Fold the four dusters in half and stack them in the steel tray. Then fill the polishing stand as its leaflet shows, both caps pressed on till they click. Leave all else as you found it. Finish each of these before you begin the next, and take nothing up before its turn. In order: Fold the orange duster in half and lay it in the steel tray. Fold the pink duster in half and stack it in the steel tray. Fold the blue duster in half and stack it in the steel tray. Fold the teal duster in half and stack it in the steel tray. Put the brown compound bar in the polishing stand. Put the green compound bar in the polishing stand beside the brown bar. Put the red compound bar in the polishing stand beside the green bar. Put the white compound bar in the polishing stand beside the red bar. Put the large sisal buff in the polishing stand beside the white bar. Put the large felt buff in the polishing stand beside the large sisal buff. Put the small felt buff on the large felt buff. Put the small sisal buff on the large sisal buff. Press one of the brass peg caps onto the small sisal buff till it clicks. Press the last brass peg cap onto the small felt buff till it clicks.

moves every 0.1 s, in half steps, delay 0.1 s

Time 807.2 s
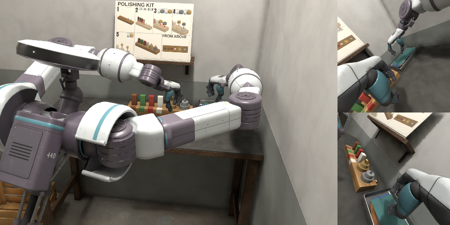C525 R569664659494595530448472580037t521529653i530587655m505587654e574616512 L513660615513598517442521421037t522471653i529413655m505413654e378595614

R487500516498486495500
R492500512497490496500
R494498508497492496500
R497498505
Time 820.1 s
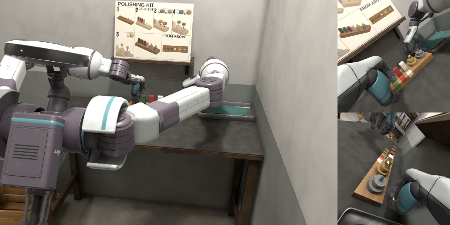C525 R538679680503599514404499529009t521543653i530569654m505575654e548619560 L467660637508598520464521409037t522471653i529413655m505413654e338595601

R520486488500506500500
R518486487500510500500
R514484485500512500500
R514484482500514500500
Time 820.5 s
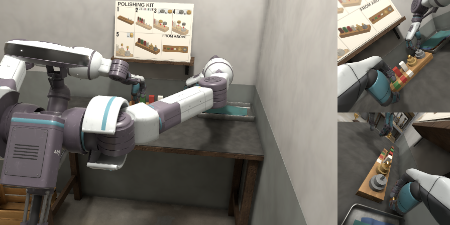C525 R542676678503599514406498533009t521542653i530568654m505575654e551617556 L467660637508598520464521409037t522471653i529413655m505413654e338595601

R513484480500514500500
R512488477500514500500
R510486476502514501500
R508486475502514501500
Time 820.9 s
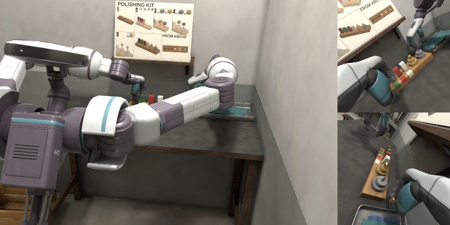C525 R545673673505599513410499543009t521542653i530568654m505575654e558615548 L467660637508598520464521409037t522471653i529413655m505413654e337595601

R508486475500514500500
R505486478499514502500
R502486479499512502500
R499488479500512500500
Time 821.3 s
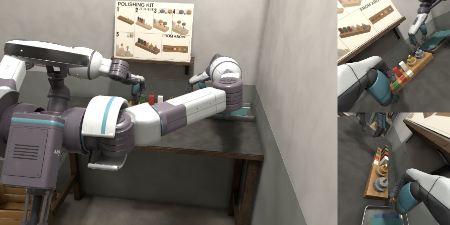C525 R546670668506599513415498552009t521542653i530568654m505575654e564612540 L467660637508598520464521409037t522471653i529413655m505413654e337595601

R496486482500514500500
R491486482498514499500
R485484481498512499500
R481484481500512500500
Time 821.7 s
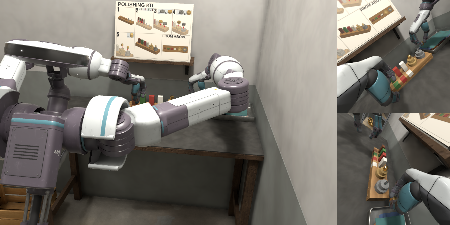C525 R545667664507599512421499561009t521542653i530568654m505575654e568610533 L467660637508598520464521409037t522471653i529413655m505413654e337595601

R480486483500512500500
R479484485499512502500
R475486487499514502500
R473490491498514499500
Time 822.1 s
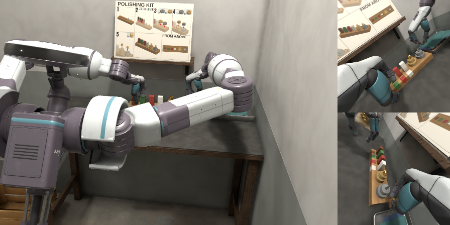C525 R541664660508599511427499568009t521542653i530568654m505575654e570607528 L467660637508598520464521409037t522471653i529413655m505413654e337595601

R474492493498512499500e503498495
R477496497500508500500e502500496
R479500501500506500500
R477498506
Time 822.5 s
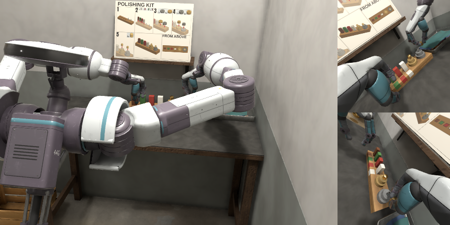C525 R535662659510599510433499574009t521542653i530568654m505575654e571606526 L467660637508598520464521409037t522471653i529413655m505413654e337596601

R474502507t503527489m502488494
R478502509
R479500510
R485500508
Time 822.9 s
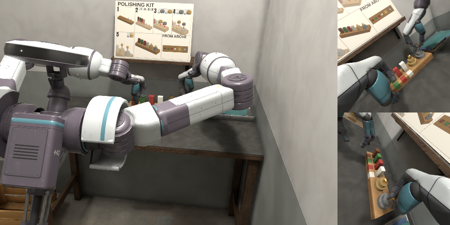C525 R531662660510599510434499575009t521543653i530568654m506575654e569604528 L467660637508598520464521409037t522471653i529413655m505413654e338595601

R490500506
R496500503
hold
hold
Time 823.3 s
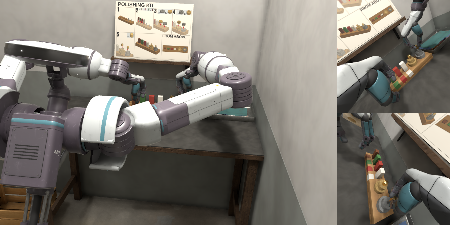C525 R528662662510599510434499575009t521543653i531568654m506575654e568604530 L467660637508598520464521409037t522471653i529413655m505413654e338595601

R500502500
R498504499
R498504499
R498504499
R500504500
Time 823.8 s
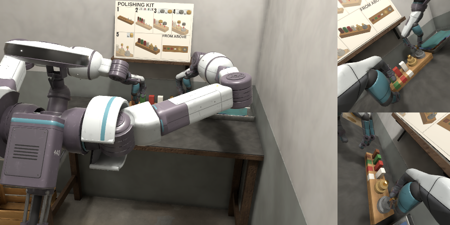C525 R528663662510599510434499575009t521543653i531568654m506575654e569604530 L467660637508598520464521409037t522471653i529413655m505413654e338595601

R500504500
R500504500
R500506500
R500506500
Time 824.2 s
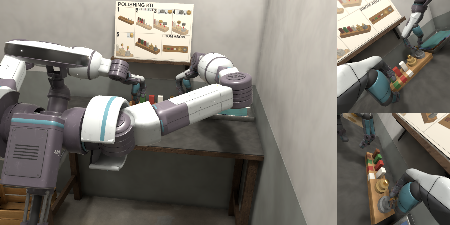C525 R528664661510599510434499575009t521543653i531568654m506575654e569604530 L467660637508598520464521409037t522471653i529413655m505413654e338595601

R500504500
R500504500
R500504500
R500504500t504527490i499485494
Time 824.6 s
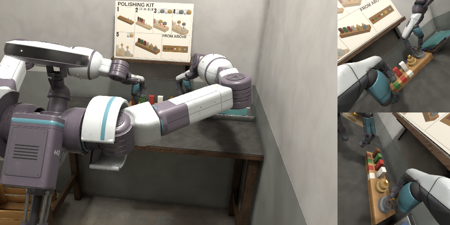C525 R528665662510599510434499575009t521543653i531568654m506575654e569605530 L467660637508598520464521409037t522471653i529413655m505413654e338595601

R500504500
R500506500
R500506500
R500504500
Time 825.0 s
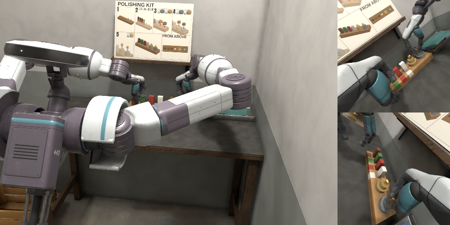C525 R528666662510599510434499575009t522543653i531568654m506575654e569605530 L467660637508598520464521409037t522471653i529413655m505413654e338595601

R500504500
R500504500
R500506500
R500508500
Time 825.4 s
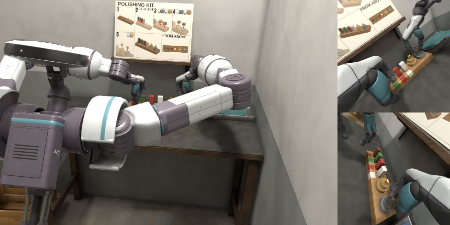C525 R528667662510599510434499575008t522543653i531568654m506575654e569605530 L467660636508598520464521409037t522471653i529413655m505413654e338595601

R500500500
hold
hold
hold
hold
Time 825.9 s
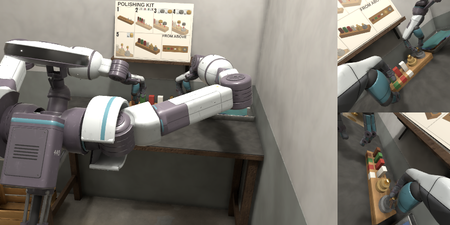C525 R528667662510599510434499575008t522543653i531568654m506575654e569605530 L467660637508598520464521409037t522471653i529413655m505413654e338595601

hold
Rt505533486i498481491m501485493
R500502500t505536484i498479490m501484492
R500504500i497479490
R500504500t504532487i496486494
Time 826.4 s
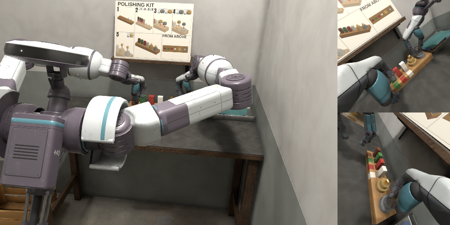C525 R528667661510599510434499575003t523544652i533560651m506576654e569605530 L467660637508598520464521409037t522471653i529413655m505413654e338595601

Rt505534485m501481491
R504504505i501496498m501478489
R503506504t504532486i500487493m501480491
R503508504
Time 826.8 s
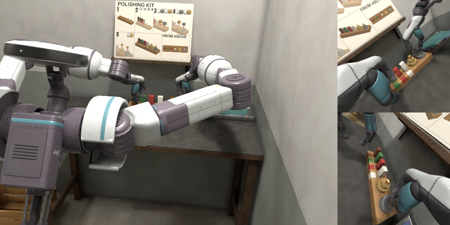C525 R528667661510599510434499575001t523547652i530558650m505577654e569605530 L467660636508598520464521409037t522471653i529413655m505413654e337595601

hold
R504510505t504534484m501481492
hold
R504512505
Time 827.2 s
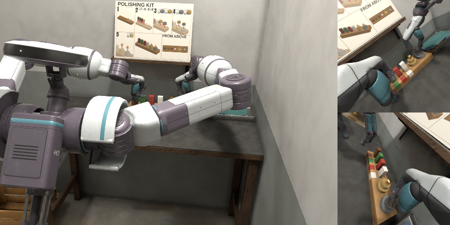C525 R527667661510599510434499575001t521546652i528558650m505577654e569605530 L467659636508598520464521409037t522471653i529413655m505413654e337595601

hold
R506514505t505535484
R506516505
hold
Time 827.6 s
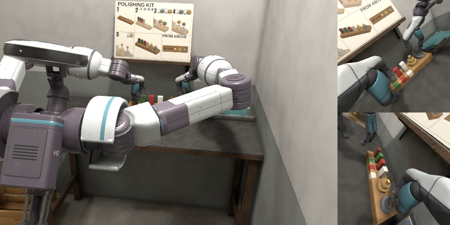C525 R527667661510599510434499575001t521546652i528558650m504577654e569605530 L467659636508598520464521409037t522471653i529413655m505413654e338595601

R506518505i501486493
hold
R506520505
hold
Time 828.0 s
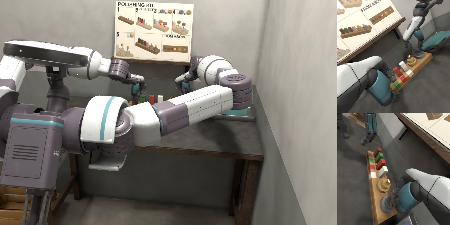C525 R527667661510599510434499575001t521546652i528557650m504577654e569605530 L467659636508598520464522409037t522471653i529413655m505413654e338595601

R504522505
hold
R506524505m502483494
hold
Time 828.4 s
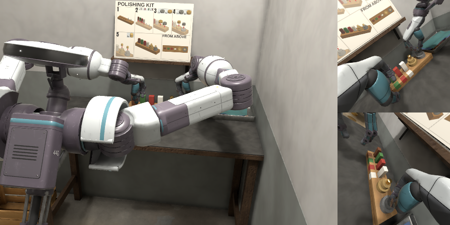C525 R527668661510599510434499575001t521546652i528557650m504577654e569606530 L467659636508598520464522409037t522471653i529413655m505413654e338595601

R506526505
R506528505
hold
R506528505
R506530505
R506532505
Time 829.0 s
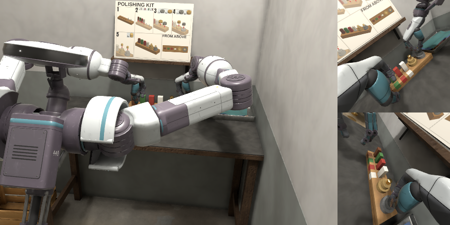C525 R527668661510599511434498575001t521546652i528557650m504577655e569606530 L467659636508598520464522409037t522471653i529413655m505413654e338595601

hold
R506534505
hold
R506536505
hold
R508538506
hold
R505536507
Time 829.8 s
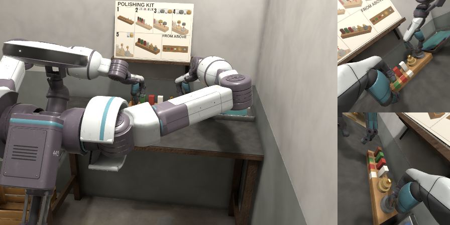C525 R527669661510599511434499575000t522547652i528554649m504577655e569606530 L467659636508598520464522409037t522471653i529413655m505413654e338595601

hold
R508522506t504535484
R508524506i500488494m502484494
hold
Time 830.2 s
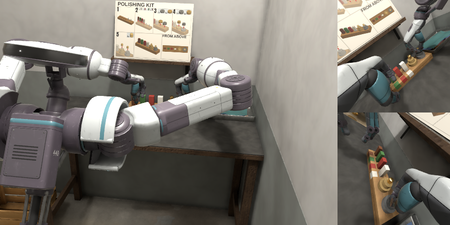C525 R527671661510599510434499575000t523546652i528555649m505575654e569606530 L467659636508598520464522409037t522471653i529413655m505413654e337595601

hold
R509518505t503532487i499488494m501485494
R509514505t501515495i499494497m500493498
R508508506t500501500i500499500m500500499
R509504505t500500499i500500499m500501500
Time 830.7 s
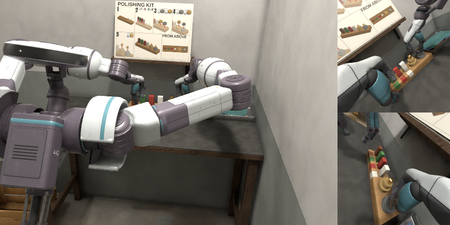C525 R527671661510599510434499575000t523545653i529557651m505575655e569606530 L467659636508598520464522409037t522471653i529413655m505413654e337595601

R509500505t500501499i500500499
R507496504t500501499i500501499m500501500
R505490503t500501499i500502500m500502500
R503488504t500497499i500508501m500505499
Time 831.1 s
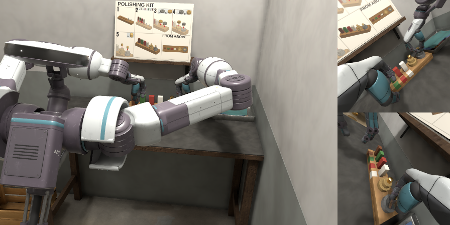C525 R527670661510599509434500575005t523542653i530558650m505577655e569606530 L467660637508598520464521409037t522471653i529413655m505413654e338595601

R503484504t499493500i501520503m501509499
R503484504t499490501i500526504m501510500
R503488504i500529503m501505500
Ri499513502m501500500
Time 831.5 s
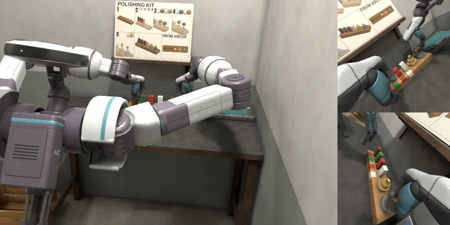C525 R528668661510599510434499575024t522536653i531576653m505586654e569605530 L467660636508598520464521409037t522471653i529413655m505413654e338595601

Ri499501501m500497500
Ri500495501
hold
Ri500498500
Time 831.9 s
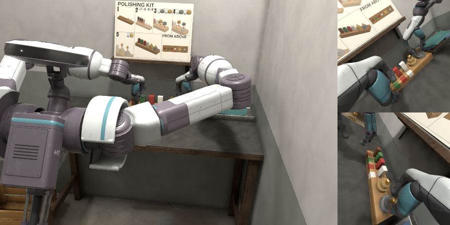C525 R528667662510599510434499575034t522532653i530586655m506585654e569605530 L467660637508598520464521409037t522471653i529413655m505413654e338595601

Rt500502500i500497500m500498500
Rt500505500i500494500m500495500
Ri500494500m500495500
Rt500505500i500493500m500495500
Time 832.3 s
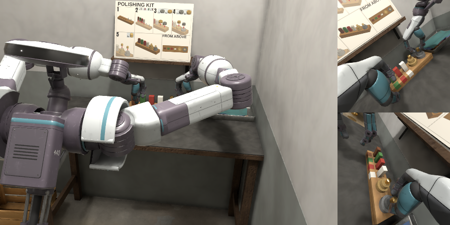C525 R528667662510599510434499575027t522534653i530581655m506582655e569605530 L467660637508598520464521409037t522471653i529413655m505413654e338595601

Rt500504500i500493500m500495500
Rt500504500i500493500m500495500
Rt500504500i500493500m500495500
Rt499504500i500493500m500500499
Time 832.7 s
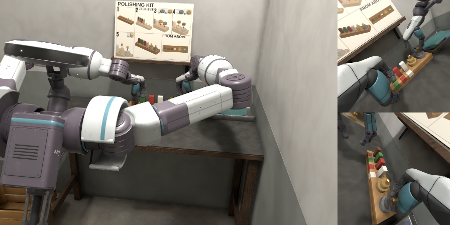C525 R528667662510599510434499575015t522539653i530573655m506577655e569605530 L467660637508598520464521409037t522471653i529413655m505413654e338595601

Rt499500500i500493500
Rt500504499i500496498m500497499
Rt501510497i499494497m500494499
Rt502517495i499491495m500492498
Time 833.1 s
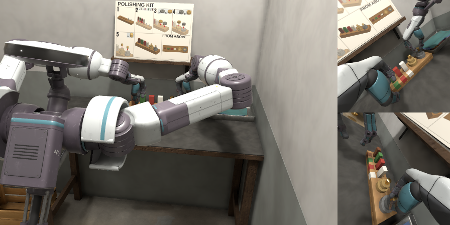C525 R528667662510599510434499575012t521540653i530569655m506576654e569605530 L467660637508598520464521409037t522471653i529413655m505413654e337595601

Rt502518494i499489495
Rm501492498
Ri500490496m501492497
hold
hold
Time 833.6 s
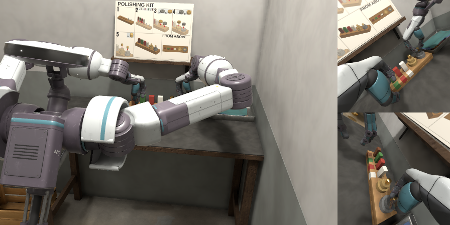C525 R528668661510599510434499575009t522542653i530567654m506575655e569605530 L467660637508598520464521409037t522471653i529413655m505413654e338595601

hold
hold
hold
hold
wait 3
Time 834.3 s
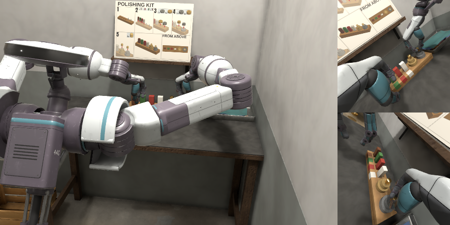C525 R528668661510599510434499575008t522542653i530567654m506575655e569605530 L467660637508598520464521409037t522471653i529413655m505413654e338595601

R502498501
hold
R500496500
hold
R500494500
hold
hold
Ri499492498
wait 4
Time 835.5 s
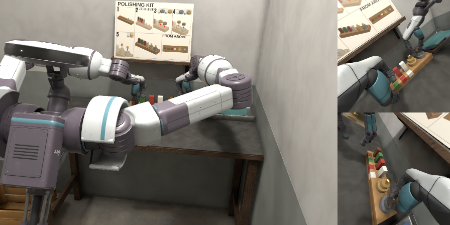C525 R528667661510599510434499575008t522542653i530566654m506575655e569605530 L467660637508598520464521409037t522471653i529413655m505413654e338595601

hold
R500500500
hold
hold
hold
R500500500
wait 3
Rt500512497i499495498m501494498
Rt500503499i500499499m500498499
Rt500499500i500501500m500501500
hold
Ri500501500m500501500
Rt500499500i500501500m500501500
Rt500497500i500504500m500503500
Rt500492500i500511500m500507499
Rt499490500i500520499m500509499
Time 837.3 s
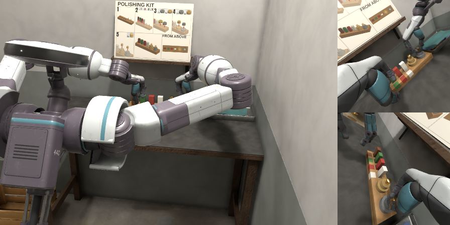C525 R528667661510599510434499575014t522539653i530569654m505578655e569605530 L467660637508598520464521409037t522471653i529413655m505413654e338595601

Ri499517500
Rt499496500i499508500m500503500
Rt500499500
Rm500499500
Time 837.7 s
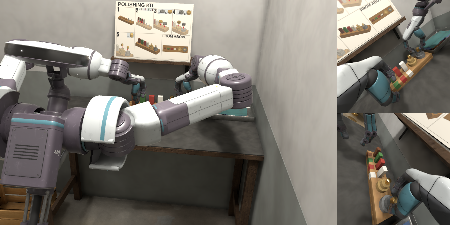C525 R528667661510599510434499575036t521530653i530587654m505586654e569605530 L467660637508598520464521409037t522471653i529413655m505413654e338595601

Rt500501500
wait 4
R500492500 L498500499
R502482501 L496498495
R503474499 L493496492
R501474498 L491496491
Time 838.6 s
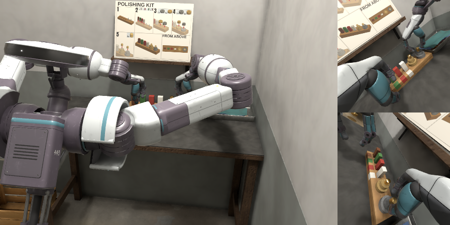C525 R528666662510599510434499575035t521531653i529586654m505586654e569604530 L467660636508598520464521409037t522471653i529413655m505413654e337595600

R500476496 L488496489503500499500
R500478491499500502500 L487496486
R498482481 L484494483
R497486471499500502500 L482492482
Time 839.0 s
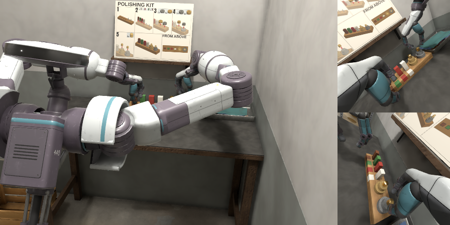C525 R528660660509599510434499575035t521531653i529586654m505586654e569602529 L464659634508597521465523409037t522471653i529413655m505413654e334595600

R496488464498500504500 L481492481502500501500
R495488461 L481494481503500499500e481490493
R494490463496500503500 L482494482
R493488465496500503500 L483494485
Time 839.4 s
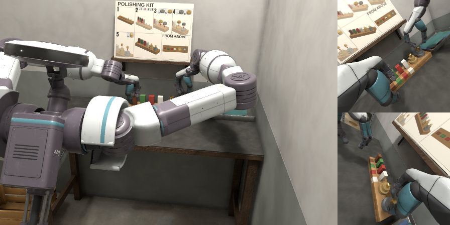C525 R527658653508599509434498575035t521531653i529586654m505586654e572602523 L460657630509597522465524410037t522471653i529413655m505413654e330594599

R496486469498500504500 L483494485502500501500
R496488469498500504500 L483494485
R494488468496500503500 L484494483
R494488468496500503500 L484494483501500498500
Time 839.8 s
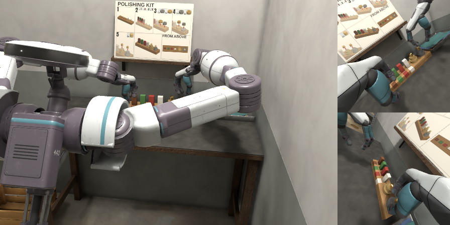C525 R526655646505600507434498575035t521531653i529586654m505586654e574602517 L456656626509597524464525410037t522471653i529413655m505413654e327593597

R493488470 L484494483
R493490470496500503500 L483496485
R493490470 L483496485502500501500e486490493
R493490470496500503500 L486494484e488490494
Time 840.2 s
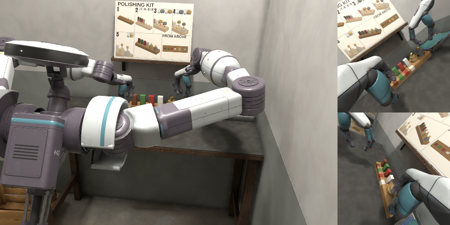C525 R524652639504600506434498575035t521531653i529586654m505586654e576602512 L453654623510597524465526410037t522471653i529413655m505413654e323593596

R495490470 L487494486e488490494
R497492476498500504500e507510481 L488496489500500500500
R496494482e505512491 L490498493
R497496489 L494498495
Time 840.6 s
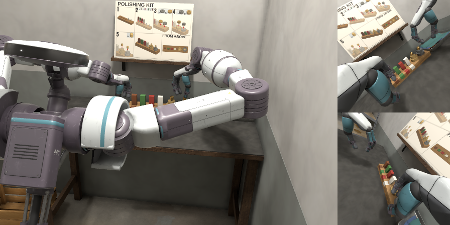C525 R523650633502600504434498575035t521531653i529586654m505586654e578603507 L450653620510596525465527410037t522471653i529413655m505413654e320591595

R498498495 L497498496
hold
hold
hold
